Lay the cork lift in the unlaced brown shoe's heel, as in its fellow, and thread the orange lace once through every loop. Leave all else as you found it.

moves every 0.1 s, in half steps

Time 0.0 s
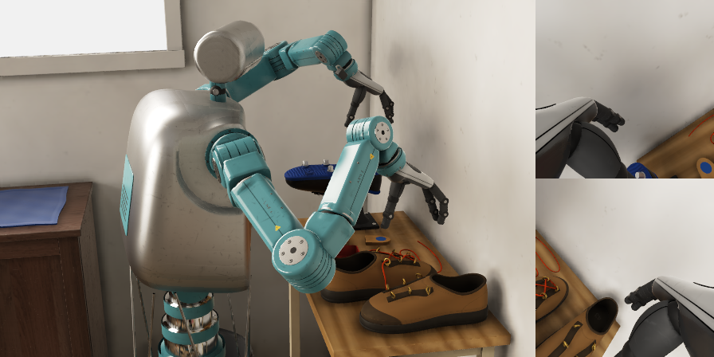C519 R571646601500600499596500526096t515488623i521606624m504606625e513645551 L565625719500600500404500474096t515512623i521394624m504394625e508594776

hold
B500496496
B501487487
B502475474
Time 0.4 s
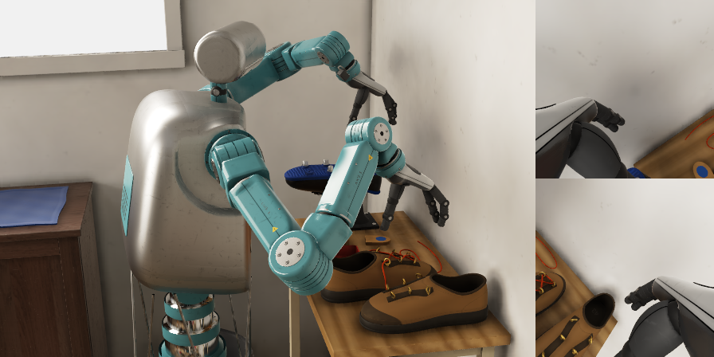C519 R570646594500600499597500524096t515488623i521606624m504606625e512645548 L568625713500600500403500476096t515512623i521394624m504394625e510594773

B503463461
B503452451
B503444443
B503440438
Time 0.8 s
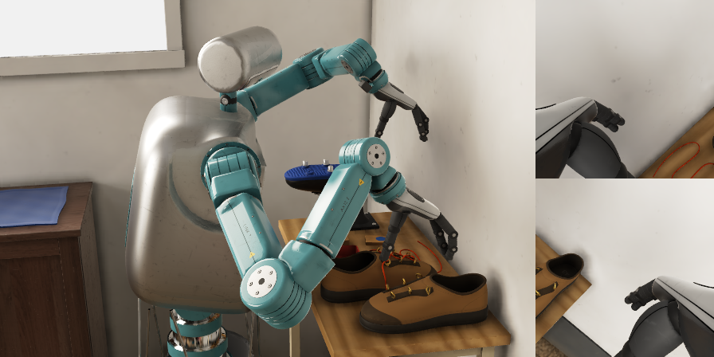C519 R564646554500600499600500508096t515488623i521606624m504606625e500645521 L580625672500600500400500492096t515512623i521394624m504394625e531594744

B503438436
B503438436
B503441438
B503447444
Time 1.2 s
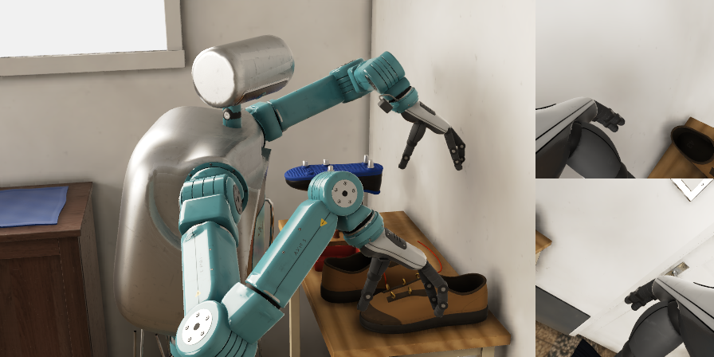C519 R547647507500600500599500489096t515488623i521606624m504606625e478645487 L585625620500600500401500511096t515512623i521394624m504394625e551594699

B503455453
B502464463
B502476475
B501489488
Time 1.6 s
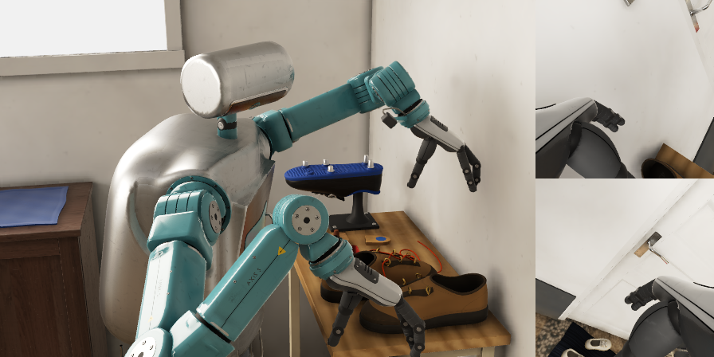C519 R535647484500600500598500479096t515488623i521606624m504606625e461645469 L584625592500600500402500521096t515512623i521394624m504394625e559594671

hold
hold
hold
hold
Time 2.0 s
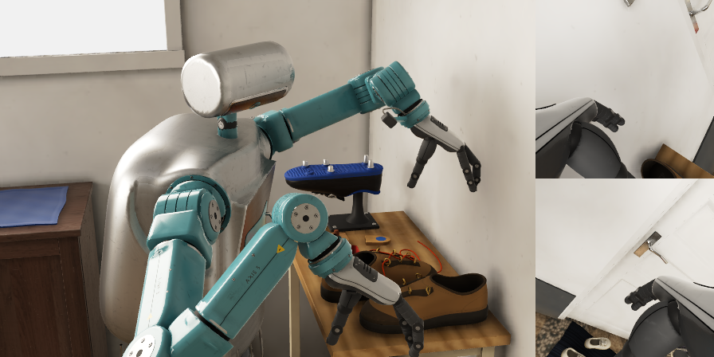C519 R535646485500600499598500479096t515488623i521606624m504606625e461645468 L584625593500600500402500521096t515512623i521394624m504394625e560594670

hold
hold
hold
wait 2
Li499500500m500510500
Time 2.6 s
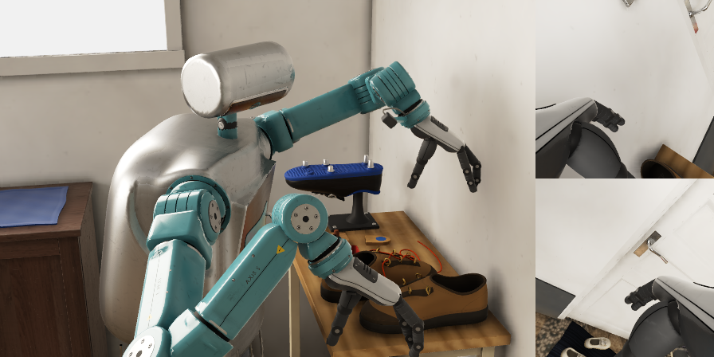C519 R535646485500600499598500479096t515488623i521606624m504606625e461645468 L584625593500600500402500521096t515512623i521394624m504394625e560594670

Li497500500m500534493
Li495500500m501555471
Li495500500m502548457
Lm502526462
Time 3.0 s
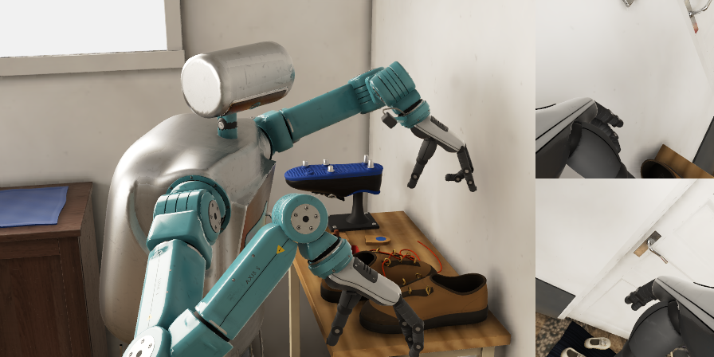C519 R535646485500600499598500479096t515488623i521606624m504606625e461645468 L584625593500600500402500521075t515512623i516395624m505449598e560594670

hold
Lm500502493
Lm500500495
Lm500500496
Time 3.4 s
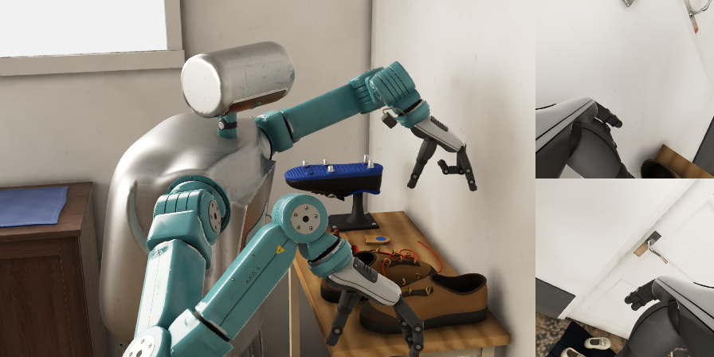C519 R535646485500600499598500479096t515488623i521606624m504606625e461645468 L584625593500600500402500521072t515512623i515395624m506456577e560594670

hold
hold
Rm500499500
Ri498500500m500488501
Ri496500500m500457488
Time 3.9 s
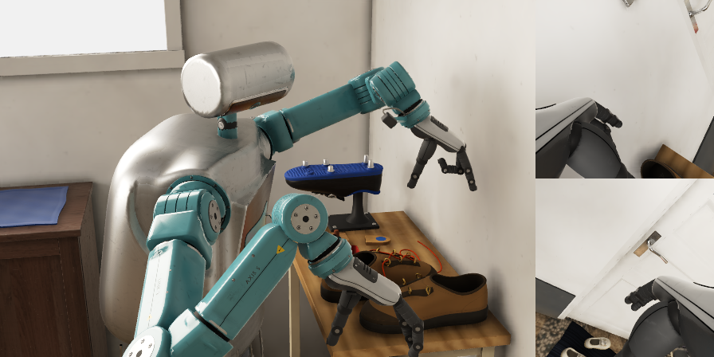C519 R535646485500600499598500479096t515488623i521606624m504603626e461645468 L584625593500600500402500521072t515512623i515395624m506456575e560594670

Ri495500500m501442464
Rm502457455
Ri498500500m502481466
hold
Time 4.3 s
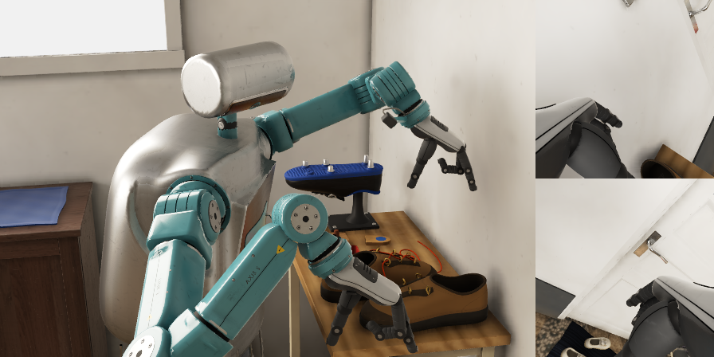C519 R535646485500600499598500479072t515488623i516604624m506545582e461645468 L584625593500600500402500521072t515512623i515395624m506456575e560594670

Rm500498493
Rm500500495
hold
hold
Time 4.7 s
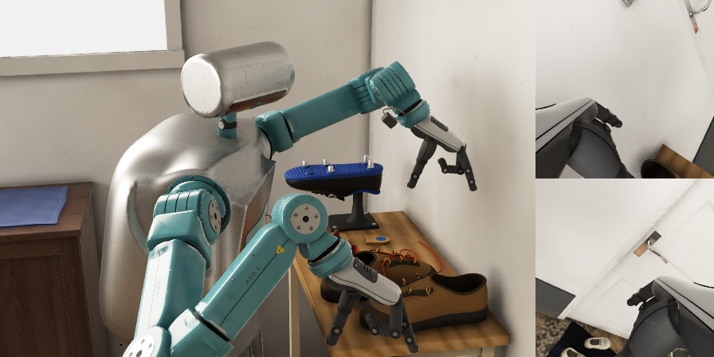C519 R535646485500600499598500479072t515488623i516605624m506544574e461645468 L584625593500600500402500521072t515512623i515395624m506456575e560594670

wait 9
R503500509500496500500t500505501i500496501e497490497 L498506510t500495502i500510502
R508500520500492500500t500510501i500490501e494476491 L497512523t500490502
R518500538500484500500t500512501i500488501e494456486 L495522544500498500500t500495501i500509502m500500499
R526498553500476500500t500511499i500487495e502446484 L495532561t500481503i501521501m500500497
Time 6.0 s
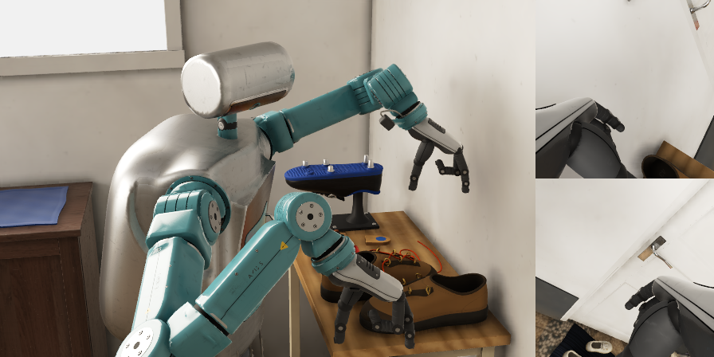C519 R537646489500600499599500485057t515497624i516595625m506544574e460640466 L584627598500600500402500521059t516505625i515404626m506456574e559596675

R532498567500470500500t500511493i500487488e517446486 L494542576500498500500t500497500i500501500m501500500
R533500577501466499500t500512486i500487483e545476495 L492548586500496500500t500490501i500507500m501500500
R537502581501464499500t501511484i501489487 L491550590t501478499i501518499m500500498
R539500582501464499500t501510488i501490494 L489550592501496501500t500505499i500495499m499500501
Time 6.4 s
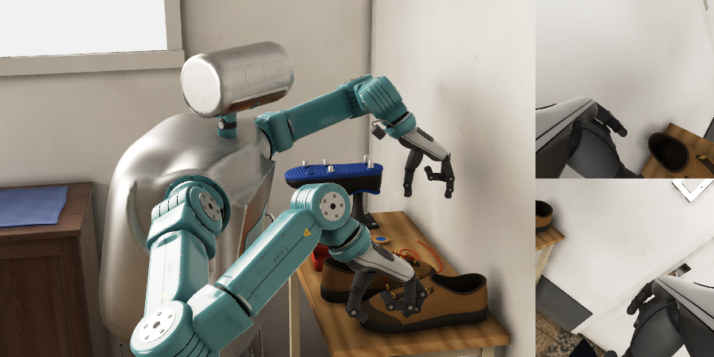C519 R543647504500600499600500508033t516513612i516577609m506544574e469635465 L582637615501600500402501519038t515491626i516419627m507456573e554603692

R539498582501464499500t501512494i501490499 L489548592i500486499
R536500582500464500500t500510498i501488500 L489550592501498501500i499482499m500500502
R537500581500464500500t501511500i501490500 L491550590500496500500
R537500581500464500500i501495500 L491550590
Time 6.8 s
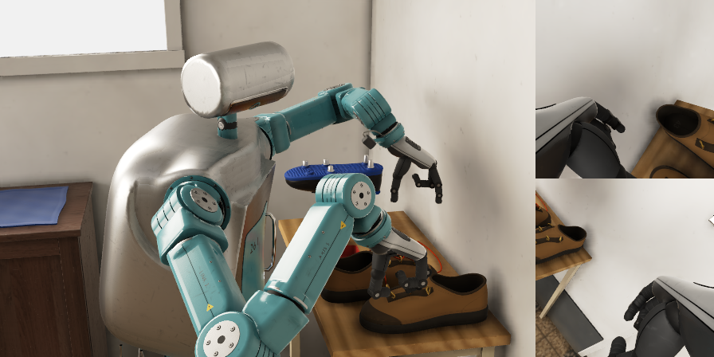C519 R551647521500600499594500533013t517525606i518564608m506544574e489641471 L580647634501600500401501517056t515501625i515405626m506456574e543611710

R537500581501464499500i501497500 L491550593500496500500
R536500580501464499500t500504500i500499500 L491550593
R536500580500464500500t500500498i501493497m500500499 L489548592500498503500
R536502580500466500500t500498500i500499500m500499500 L491548590501496501500
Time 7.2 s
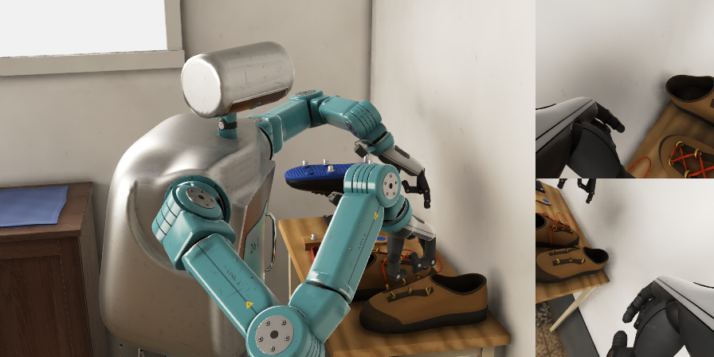C519 R559647538500600499582500557006t517531606i518560607m506544574e505644481 L578657653500600500401500515056t515502625i515405626m506456574e523617724

R532502572500468500500t500501500i500499500 L491550590500496500500
R528500560501472499500t501509497i501494497m500500499 L489550592
R521498544501480499500t500501500i499501501m500501500 L489548592500498500500
R514500528501488499500t500500501m500500501 L491550590500496500500e415506516
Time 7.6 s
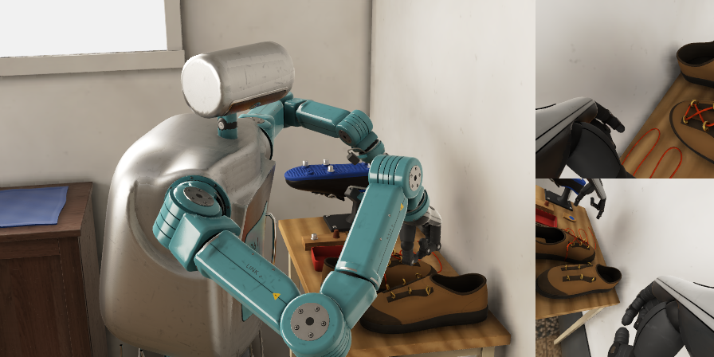C519 R565647551500600499569500572000t518535605i519556606m506544573e515643489 L576668673500600500401500513056t515502625i515405626m506456574e503618731

Ri499505502m500500501 L491550590500496500500
R501500504 L491548590500496500500
L489550592
L491548590500496500500
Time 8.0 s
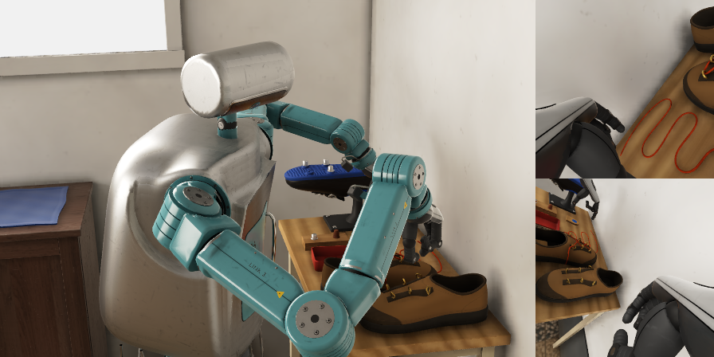C519 R566647552501600500568500573004t518533607i518561608m506543574e516644491 L574678692500600500401500510056t515502625i515405626m506456574e488618732

L491544582
L492538569
L494528551501498499500e484500498
L495516532e490506498
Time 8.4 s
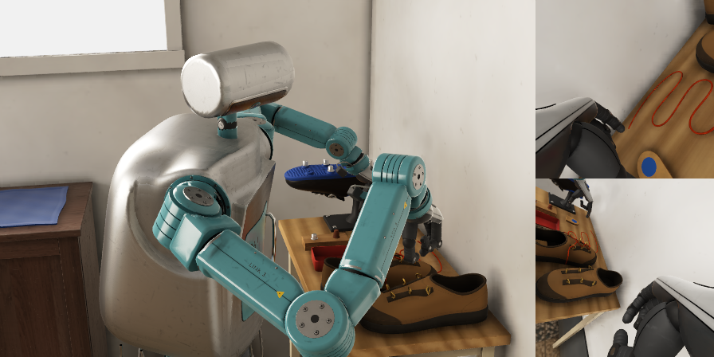C519 R566647552501600500568500573004t518533607i518561608m506543574e516644490 L572686706500600500400500509056t515502625i515405626m506456574e483617732

L498506516
hold
hold
hold
R500502500 L500502500
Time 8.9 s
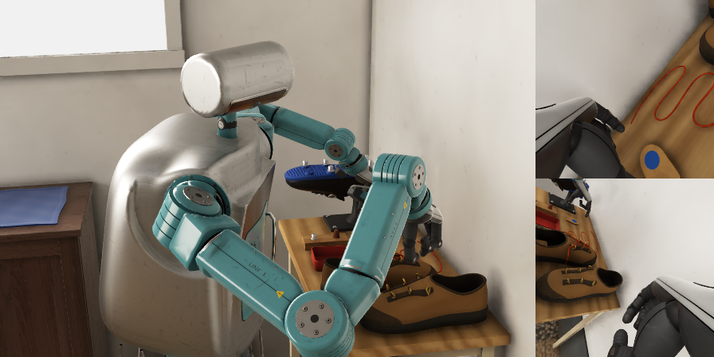C519 R566647552501600500568500573004t518533607i518561608m506543574e516643490 L572687708500600500400500508056t515502625i515405626m506456574e482617732

Re496498501 Le507494501
R500502500e490494501 Le508486503
Re484488501 L500502500e511480503
Re479484501 L500502500e513476504
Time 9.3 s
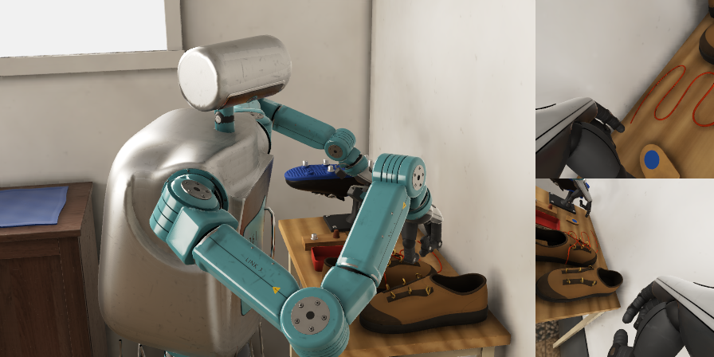C519 R566647552500600500568500573004t518533607i518561608m506543574e514642491 L572688708500600500400500508056t515502625i515405626m506456574e483615732

Re476480501 Le516472504
Re475478503 Le517468503
Re476478501 Le517468503
Re479480501 L500500500e516472502
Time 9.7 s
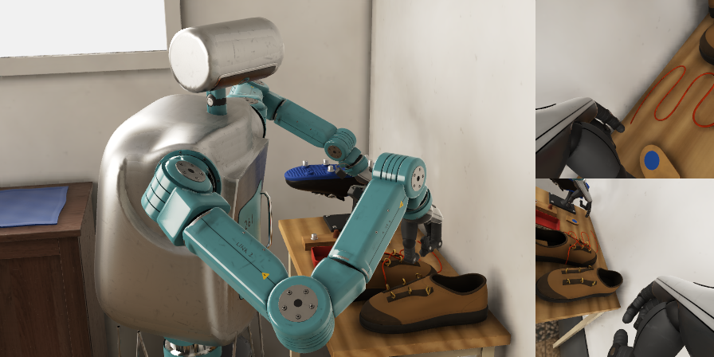C519 R566647552500600500568500573004t518533607i518561608m506543574e509638491 L572688708500600500400500508056t515502625i515405626m506456574e486608733

Re482482501 Le513476502
R501498499500500500500e486484503 L500498500e511480500
Re491488503 Le507486501
hold
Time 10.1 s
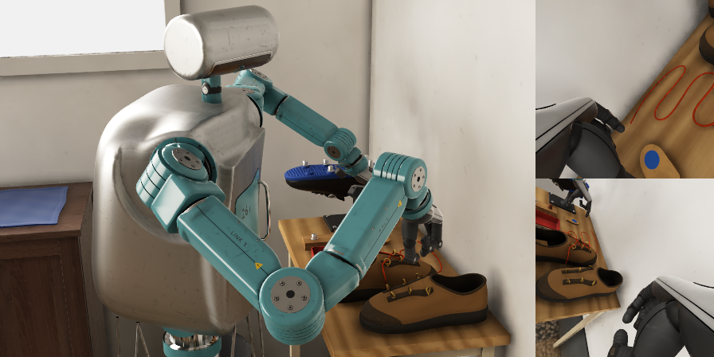C519 R566647552500600500568500573004t518533607i518561608m506543574e506635491 L572687708500600500400500508056t515502625i515405626m506456574e488604733

hold
hold
hold
hold
hold
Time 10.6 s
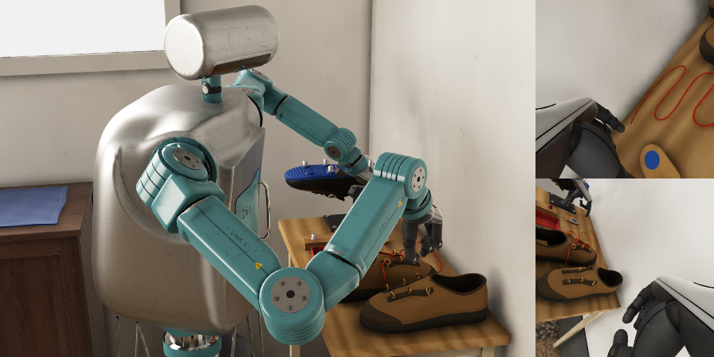C519 R566647552500600500568500573004t518533607i518561608m506543574e506635491 L572687708500600500400500508056t515502625i515405626m506456574e488604733

L500508500
L500520500
L499536499499500501500
L501548499
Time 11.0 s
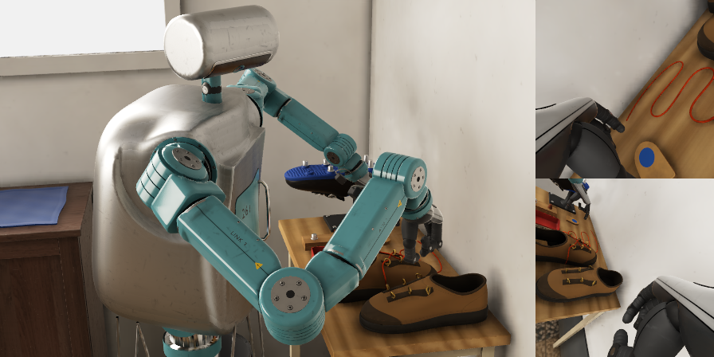C519 R566647552500600500568500573004t518533607i518561608m506543574e506635491 L572693708500600499400500508056t515502625i515405626m506456574e491605733

L501550499
L501544499
L500534500
L500524500
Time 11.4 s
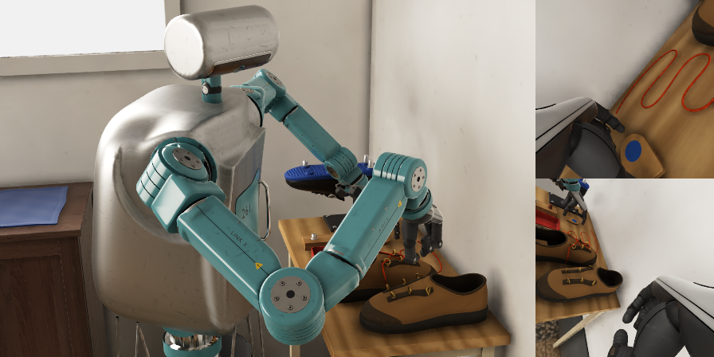C519 R566647552500600500568500573004t518533607i518561608m506543574e506635491 L572701708500600499400500508056t515502625i515405626m506456574e497606732

L500516500
L500510500
hold
L500502500t500499500i500501500
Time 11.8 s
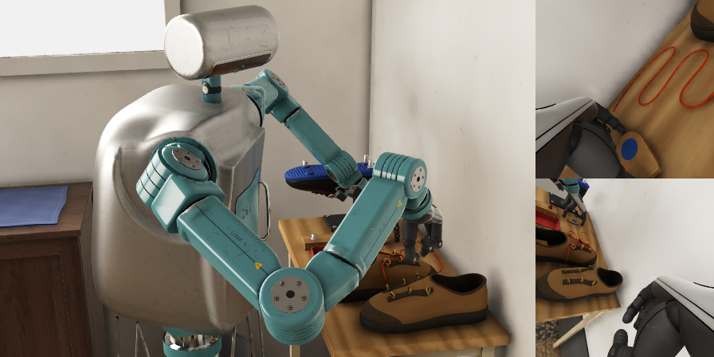C519 R566647552500600500568500573004t518533607i518561608m506543574e506635491 L572703708500600499400500508056t515502625i515405626m506456574e499606732

Lt500489501i501511501m500500498
Lt500479501i501521501m500500497
Lt500477500i501524500m500500497
Lt501487499i501513499m500500497
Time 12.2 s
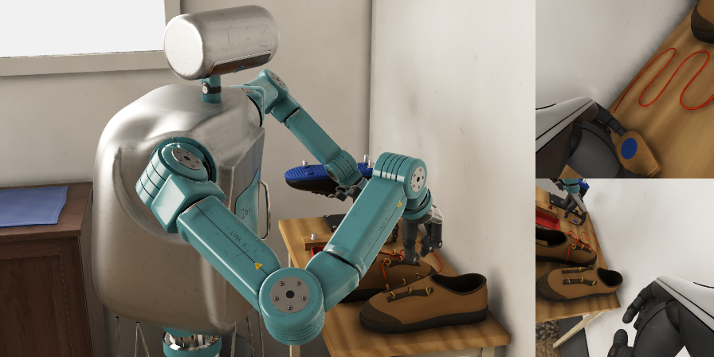C519 R566647552500600500568500573004t518533607i518561608m506543574e506635491 L572703708500600499400500508042t515492626i515414627m506456571e499606732

L499504501t500497500i500504500m500500497
L497502503t500499500i500501500m500500497
Lt500499500m500500497
Lt500496500i500504500m500500497
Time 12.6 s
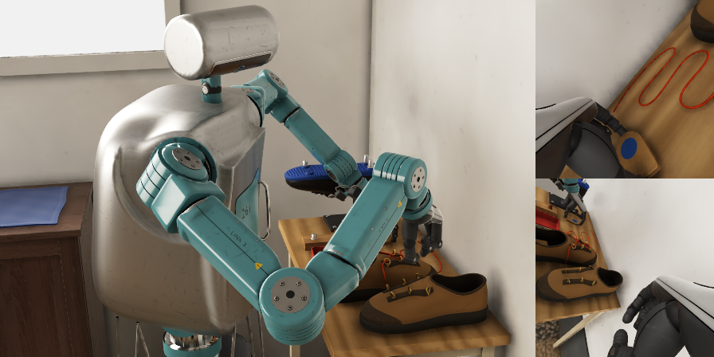C519 R566647552500600500568500573004t518533607i518561608m506543574e506635491 L572703708500600499400500508044t515494625i515413626m506456567e498606732

L500502500m500500497
Lm500500497
hold
Lm500499498
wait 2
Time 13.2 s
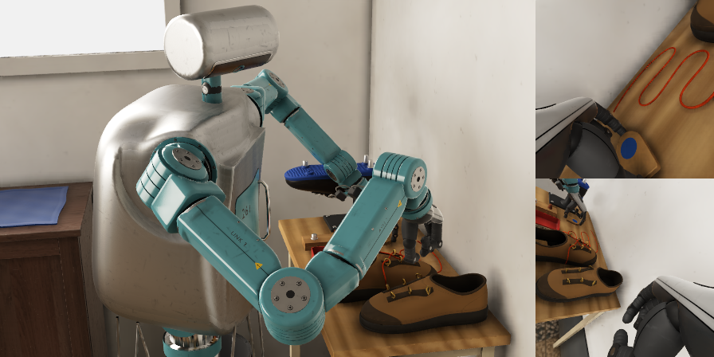C519 R566647552500600500568500573004t518533607i518561608m506543574e506635491 L572703708500600499400500508044t515493625i515413626m506455563e498606732

hold
L500500500
hold
L500498500
hold
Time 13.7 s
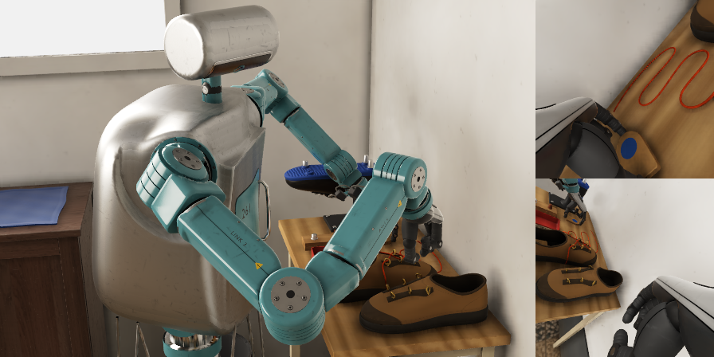C519 R566647552500600500568500573004t518533607i518561608m506543574e506635491 L572702708500600500400500508044t515493625i515413626m506455563e498606732

L500496500
L500492500
L500482500
L500476500
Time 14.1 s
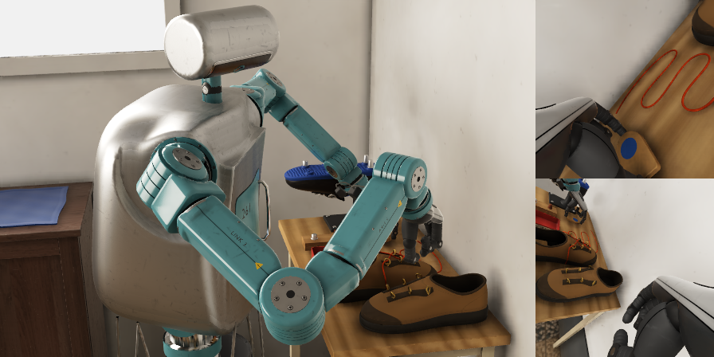C519 R566647552500600500568500573004t518533607i518561608m506543574e506635491 L572700708500600499400500508044t515493625i515414626m506455563e497606732

L500474500e490490504
L500476500
L499484499
L500494500
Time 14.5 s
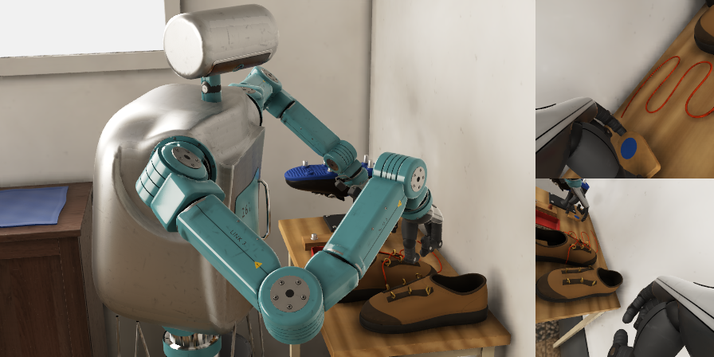C519 R566647552500600500568500573004t518533607i518561608m506543574e506634491 L572696708500600499400500508044t515493625i515414626m506455563e494604733

hold
hold
hold
L503492492
L506482480500498500500
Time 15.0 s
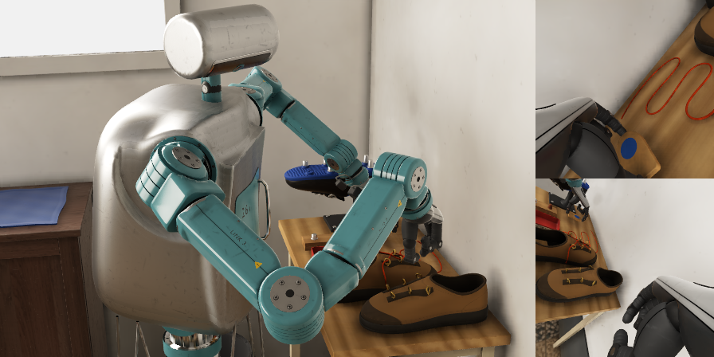C519 R566647552500600500568500573004t518533607i518561608m506543574e506634491 L572695707500600499400500508044t515493625i515414626m506455563e494604733

L510466462
L515452446500496500500
L518438432
L521430424500496500500
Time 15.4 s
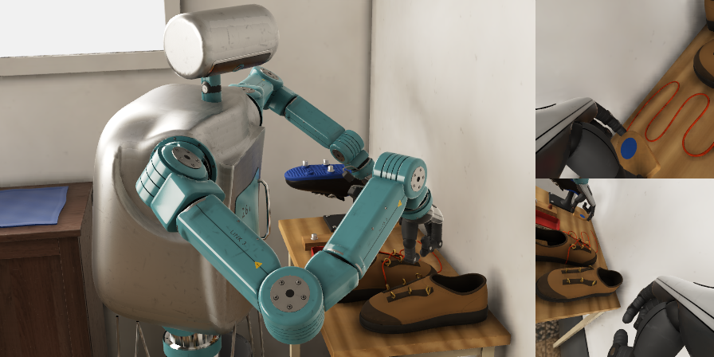C519 R566647552500600500568500573004t518533607i518561608m506543574e506634491 L576684695500600499400500506044t515493625i515414626m506455563e495604733

L522428420500496500500
L522432420501494501500
L522442414500494500500
L525456408500494500500
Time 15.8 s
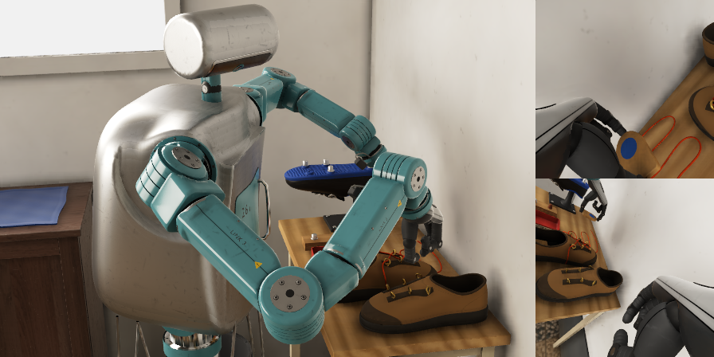C519 R566647552500600500568500573004t518533607i518561608m506543574e506634491 L580671678500600500400500501044t515493625i515414626m506455563e505604731

L526472401500494500500
R500500500 L528486397
L528494394500496500500
L529498393500494500500
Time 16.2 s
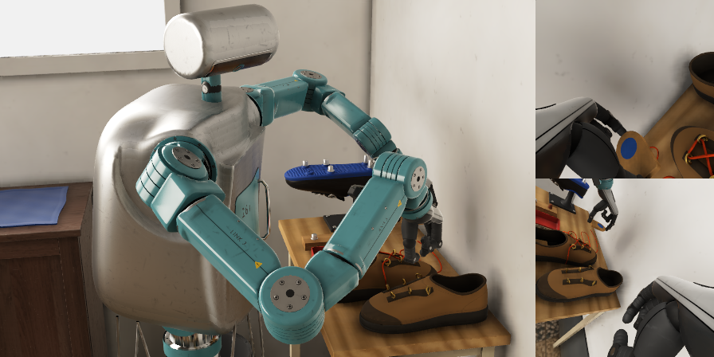C519 R566647552500600500568500573004t518533607i518561608m506543574e506634491 L586668656500600500400500498044t515493625i515414626m506455563e525604721

L529500393500492500500e600500422
L528500391500494500500e593500412
L528500391500494500500e581504409
L528500391499494499500e572504402
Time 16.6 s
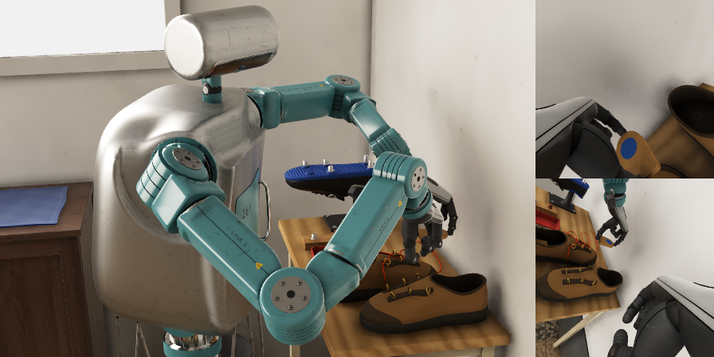C519 R566647552500600500568500573004t518533607i518561608m506543574e506634491 L592668633499600500400499492044t515493625i515414626m506455563e544605704

L528506394499494499500e562506400
L528512397500494500500e552510399
L523518410500494500500e539516406
L521520424e526516421
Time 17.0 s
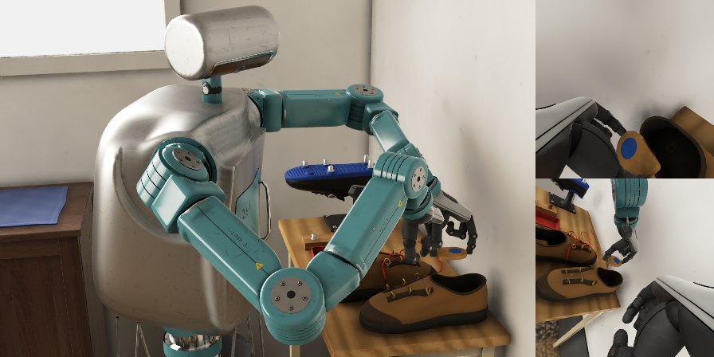C519 R566647552500600500568500573004t518533607i518561608m506543574e506635491 L597671613499600500401499488044t515493625i515414626m506455563e556607683

L515520446499498499500
L509516466499498499500
L504508484
hold
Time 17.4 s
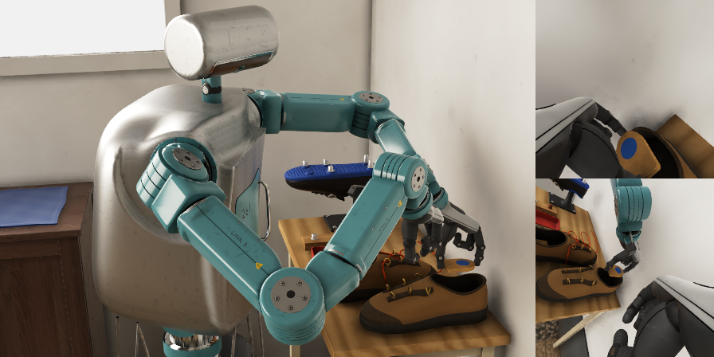C519 R566647552500600500568500573004t518533607i518561608m506543574e506635491 L599673607500600499401500487044t515493625i515414626m506455563e558609674

hold
L499500501
hold
L500504500
L500508500
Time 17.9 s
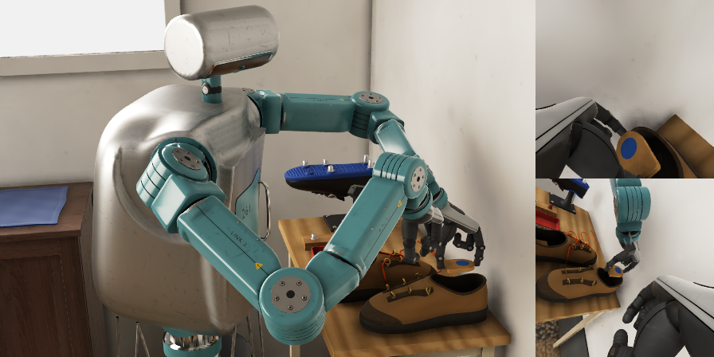C519 R566647552500600500568500573004t518533607i518561608m506543574e506635491 L599674607500600499401500487044t515493625i515414626m506455563e558609674

L501518499
L500528497
L499536499
L500540500
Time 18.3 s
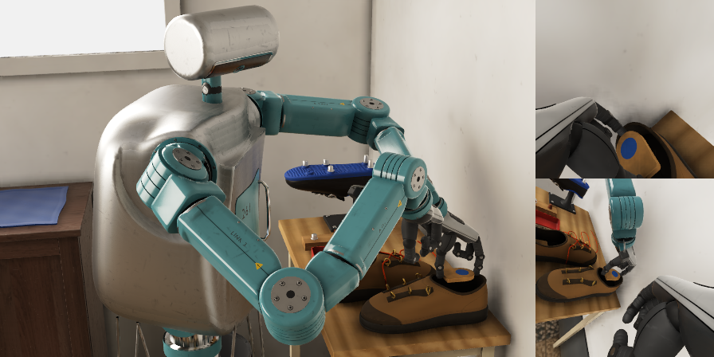C519 R566647552500600500568500573004t518533607i518561608m506543574e506635491 L599680606500600499401500487044t515493625i515414626m506455563e558612673

L500544500
L500542500
L499542499e499516490
L500542500
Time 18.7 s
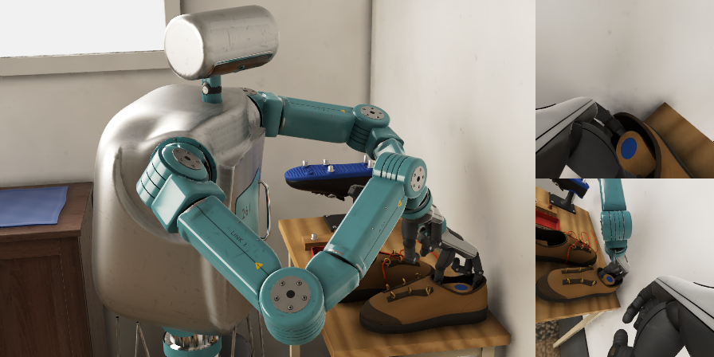C519 R566647552500600500568500573004t518533607i518561608m506543574e506635491 L599689606500600499401500487044t515493625i515414626m506455563e557617672

L500538500
L500532500
L500522500
L500514500
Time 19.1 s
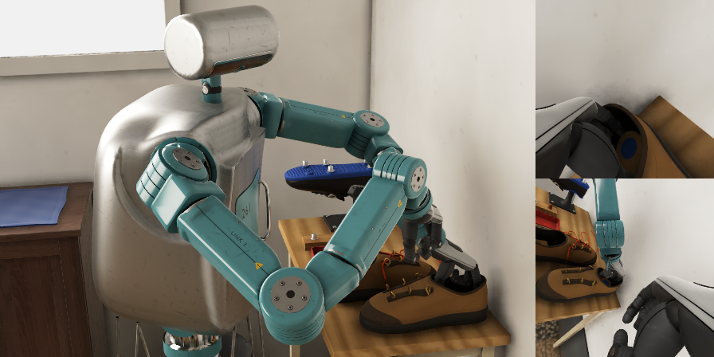C519 R566647552500600500568500573004t518533607i518561608m506543574e506635491 L599695606500600499401500487044t515493625i515414626m506455563e557620670

L500506500
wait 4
L500502500
hold
hold
L500500500501500499500
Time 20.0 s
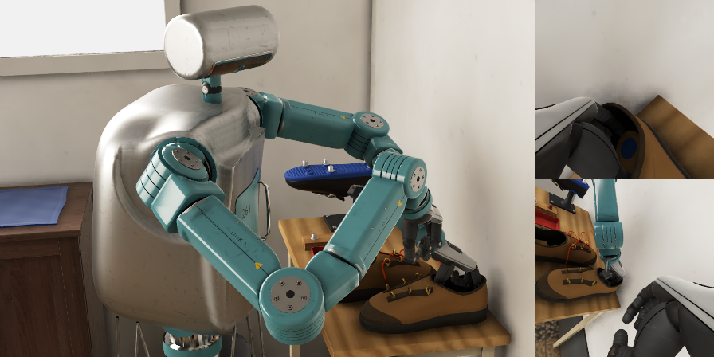C519 R566647552500600500568500573004t518533607i518561608m506543574e506635491 L599695606500600499401500487044t515493625i515414626m506455563e556621670

L500498500501500493500
L501496501502500487500
L501494501503500483500
L503492500503500480500
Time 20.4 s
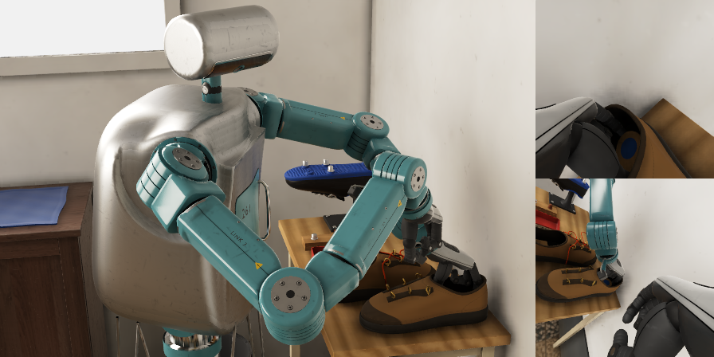C519 R566647552500600500568500573004t518533607i518561608m506543574e506635491 L600694607510600501401510487044t515493625i515414626m506455563e556621670

L500494497502500484500
L500496500502500490500
L500498500500500494500
hold
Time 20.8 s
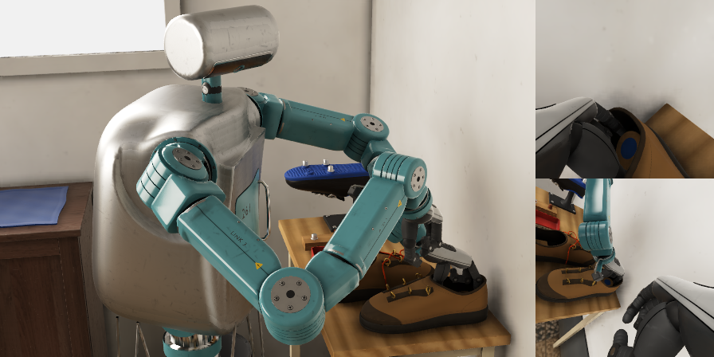C519 R566647552500600500568500573004t518533607i518561608m506543574e506634491 L600694606517599502402517487044t515493625i515414626m506455563e556622670

hold
hold
L500502500500500508500e503490497
L500506500498500518500
L499508499496500524500
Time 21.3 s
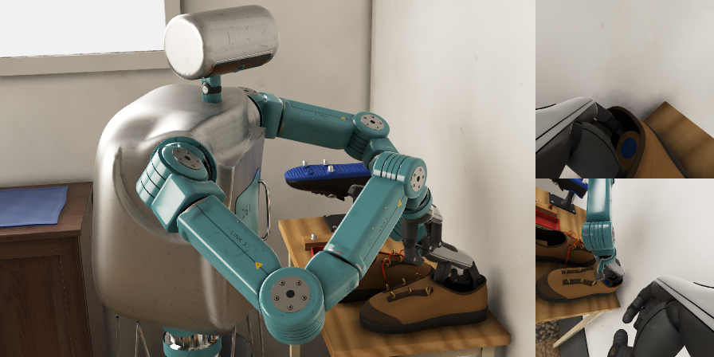C519 R566647552500600500568500573004t518533607i518561608m506543574e506634491 L600694606511599501401511487044t515493625i515414626m506455563e556621669

L497510500497500523500
L499506501498500516500
hold
hold
